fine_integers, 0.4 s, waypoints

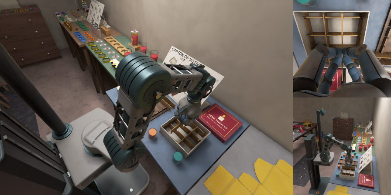R 430 -203 127, 1 0 -100, 75 66 1, 4, tips 0 -11 157, 12 0 157, 0 12 156, -11 0 156. Base. Camera 18 -337 694, 48 49 -73, 74 -67 4
43041,-20253,12674,12872,28576,108,409,0,-1099,15680,1174,0,15710,0,1210,15593,-1136,0,15609,0,0,0

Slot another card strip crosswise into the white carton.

42922,-20283,10768,12982,28824,47,0,0,292,14822,-1026,-200,14311,100,-591,14496,764,-200,14410,4,2,-1
